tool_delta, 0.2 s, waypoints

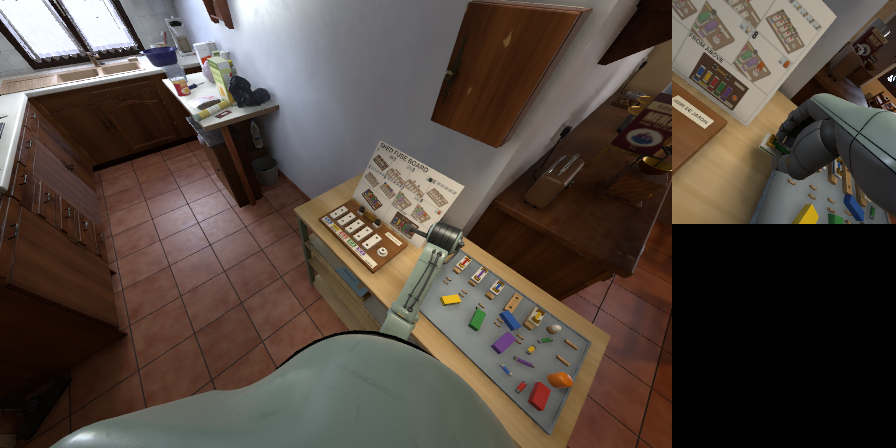R 360 697 449, 1 100 -1, 73 0 68, 22, tips 19 35 148, 30 76 149, 8 76 150, -14 51 67. Base. Camera 1614, 0 76 65, 100 0 0

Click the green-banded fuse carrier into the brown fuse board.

R528492499500501482485t502530489i498486495m499482492r500500500
